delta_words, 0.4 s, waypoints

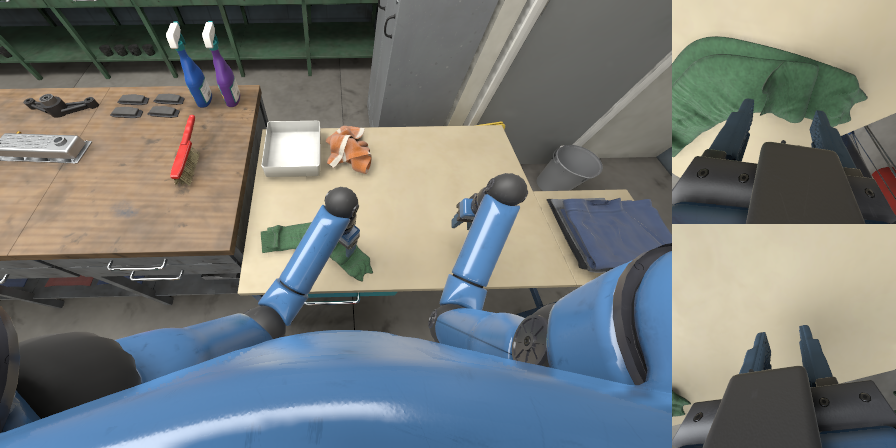R 378 694 383, 2 99 17, 99 0 -13, 35. L 13 727 330, 0 100 0, 75 0 -67, 66. Base. Camera 1596, 0 88 48, 100 0 0

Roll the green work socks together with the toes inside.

R right 0 cw 1 open 1 L right 9 down 3 near 7 tipaway 5 tipleft 6 open 4 B500500500
